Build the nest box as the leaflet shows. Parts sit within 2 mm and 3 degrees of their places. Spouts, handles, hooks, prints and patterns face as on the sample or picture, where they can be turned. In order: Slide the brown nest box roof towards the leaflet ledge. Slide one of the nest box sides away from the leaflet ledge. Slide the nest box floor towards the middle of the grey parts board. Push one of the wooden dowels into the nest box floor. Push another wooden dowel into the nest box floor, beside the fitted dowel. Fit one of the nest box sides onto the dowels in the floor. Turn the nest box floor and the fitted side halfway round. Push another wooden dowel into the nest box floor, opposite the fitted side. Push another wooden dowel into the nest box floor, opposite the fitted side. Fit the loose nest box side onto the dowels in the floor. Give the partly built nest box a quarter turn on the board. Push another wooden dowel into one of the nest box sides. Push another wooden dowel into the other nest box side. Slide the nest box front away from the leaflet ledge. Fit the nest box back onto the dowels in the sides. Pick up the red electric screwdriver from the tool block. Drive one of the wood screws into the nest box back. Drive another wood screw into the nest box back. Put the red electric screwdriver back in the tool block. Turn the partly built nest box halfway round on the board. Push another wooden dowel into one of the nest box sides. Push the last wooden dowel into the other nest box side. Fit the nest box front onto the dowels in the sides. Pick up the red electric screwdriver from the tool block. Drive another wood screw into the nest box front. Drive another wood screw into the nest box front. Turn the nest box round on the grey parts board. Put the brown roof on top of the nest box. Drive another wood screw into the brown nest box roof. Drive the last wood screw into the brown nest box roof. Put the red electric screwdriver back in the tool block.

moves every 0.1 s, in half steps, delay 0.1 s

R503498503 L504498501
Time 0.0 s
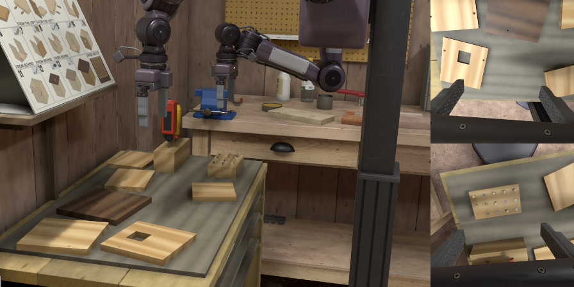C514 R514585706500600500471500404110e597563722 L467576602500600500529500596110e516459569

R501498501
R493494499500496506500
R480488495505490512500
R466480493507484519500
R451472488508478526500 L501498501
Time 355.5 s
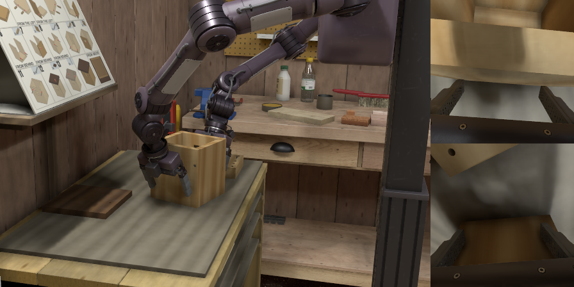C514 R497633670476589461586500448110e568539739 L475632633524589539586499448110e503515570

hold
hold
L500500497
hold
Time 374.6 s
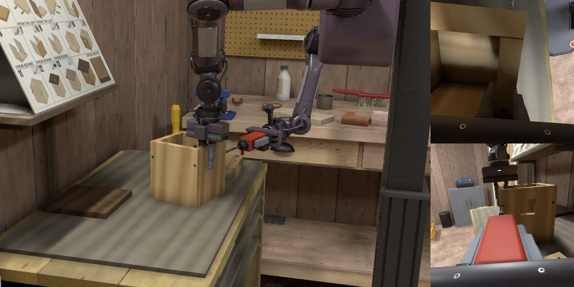C514 R531612690448498415415499552042e594538750 L500616639499600498586500448016e500500582

hold
hold
R487496475 L515496519
R487496472
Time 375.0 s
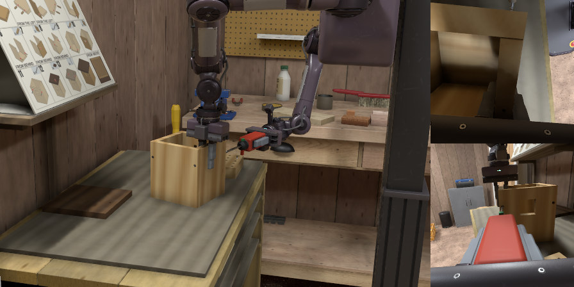C514 R531612690448498415415499552042e594538750 L500616639499600498586500448016e500500582

R484496470 L517496520
R484494467 L518496522
R483494466
hold
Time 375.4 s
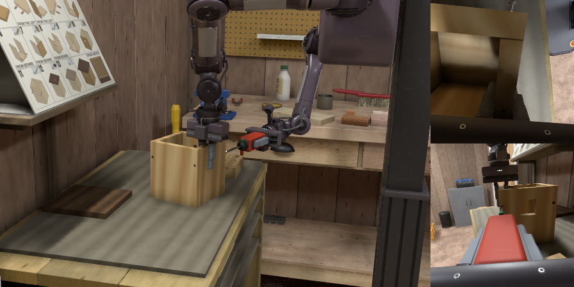C514 R531612690448498415415499552042e594538750 L500616639499600498586500448016e500500582

R481496467
R483494466
hold
hold
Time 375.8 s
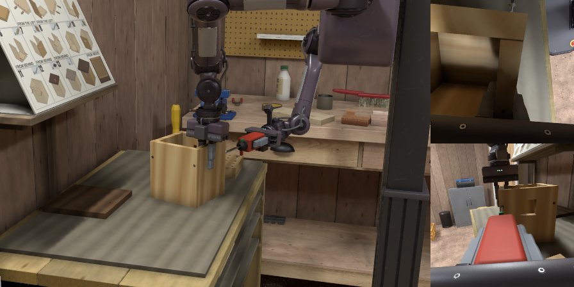C514 R531612689448498414414499552042e593538750 L500617639499600498585500448016e500500582

R481496467
hold
R483494466
hold
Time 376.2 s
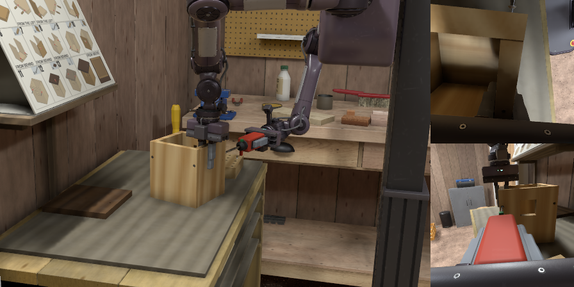C514 R530612689448498414414499552042e593538749 L500616639498600498585500448016e500500582

hold
R484494467
R483494466
hold
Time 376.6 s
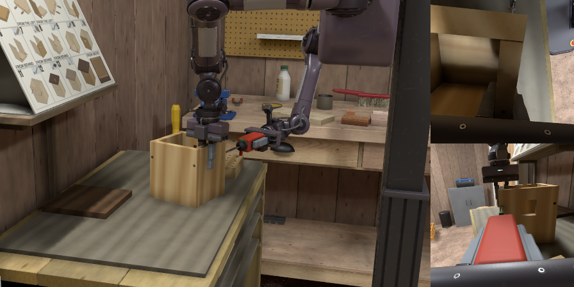C514 R530612688448498414414499552042e593538749 L500616638498600498585500448016e500500582

hold
R483494466
hold
hold
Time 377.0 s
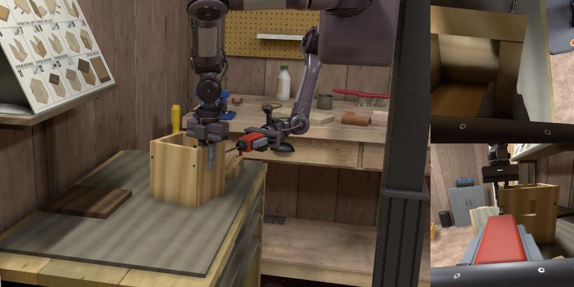C514 R530612688448498414414499552042e593538749 L500616638498600498585500448016e500500582

R483494466
hold
hold
R481494467
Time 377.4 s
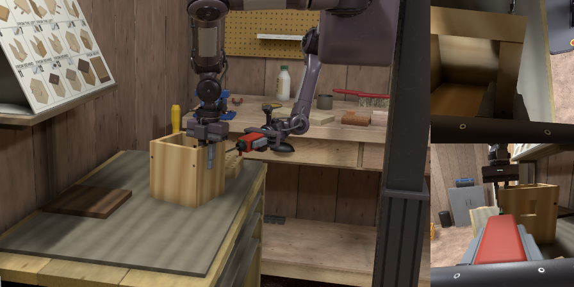C514 R530612688448498414415498552042e593538749 L500616638498600497585500448016e500500582

hold
R483494466
hold
R483494466
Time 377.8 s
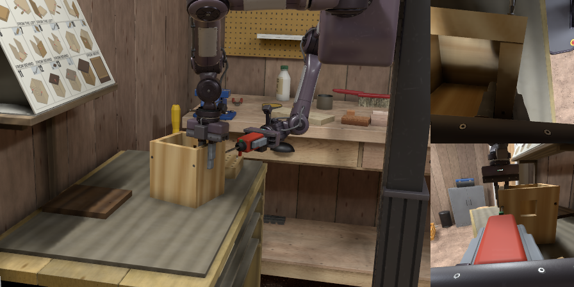C514 R530612687448498414414498552042e592538749 L500616638498600497585500448016e500500582

hold
hold
R481494467
L521498524
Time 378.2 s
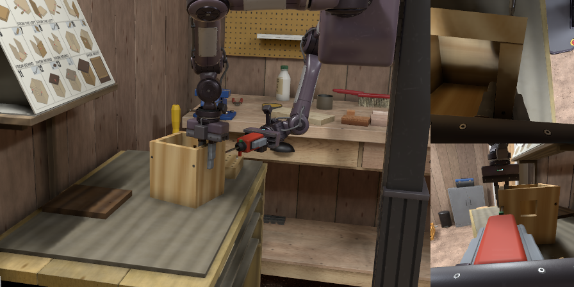C514 R529612687448498414414498552042e592538749 L500616638498600497585500448016e500500582

R483494466
hold
hold
R481494467
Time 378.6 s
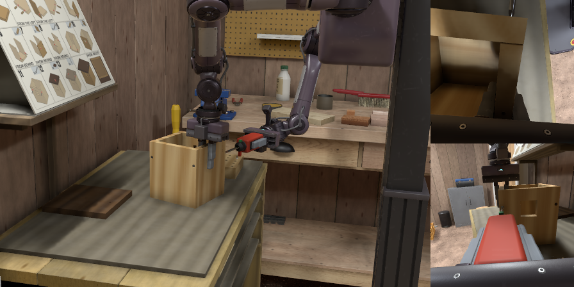C514 R529612687448498414415498552042e592538749 L500616638498600497585500448016e500500582

L523498526
hold
hold
R483494466
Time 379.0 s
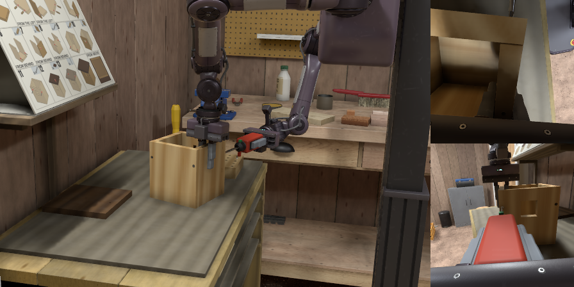C514 R529612686448498414414498552042e592539749 L500616638498600497585500448016e500500582

L521498527
hold
hold
hold
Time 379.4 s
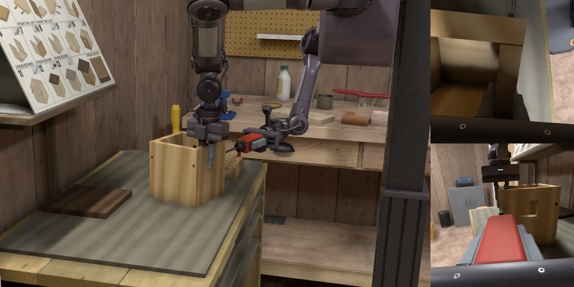C514 R529612686448498415415498552042e592539749 L500616639498600497585500448016e500500583

R481494467
L521498527
hold
R483494466
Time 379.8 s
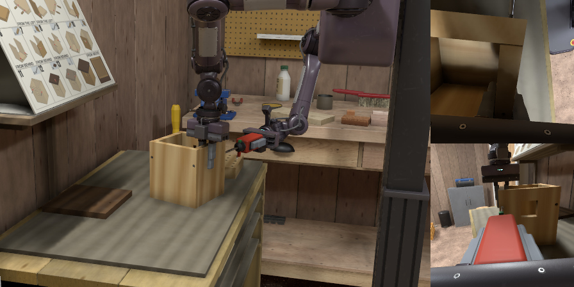C514 R529612686448498414414498552042e592539749 L500616639498600497585500448016e500500583

L521498527
hold
hold
R483492466 L523498529
R481492464
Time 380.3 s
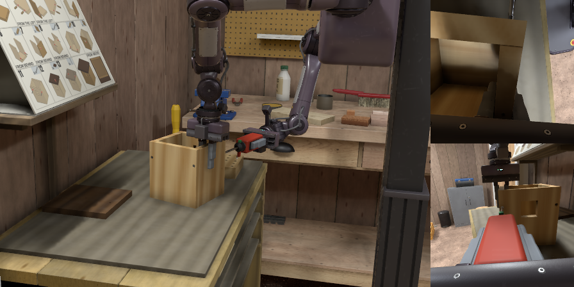C514 R529612686448498415415498552042e592539749 L500616639498600497585500448016e500500583

hold
R481494464
hold
hold
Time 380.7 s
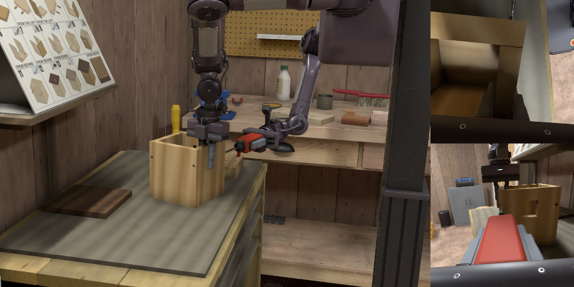C514 R529612686448498414414498552042e592539749 L500616639498600497585500448016e500500583

hold
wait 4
R484492467 L521498524
R487492472 L517498520
R490494481 L515498513
